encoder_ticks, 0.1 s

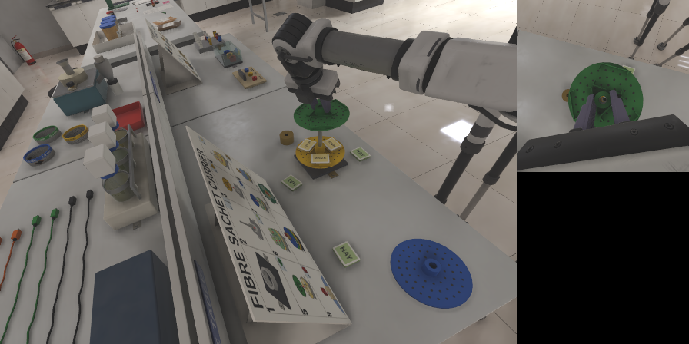R joints -24 107 89 93 46 86 82, 639 -270 196, -40 -23 -89, -50 87 0, 26. Torso joints 596. Base. Camera 955 234 563, -16 -70 -70, -92 37 -16
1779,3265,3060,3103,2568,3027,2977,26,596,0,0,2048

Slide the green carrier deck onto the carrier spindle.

1779,3263,3062,3105,2570,3024,2978,0,596,0,0,2048
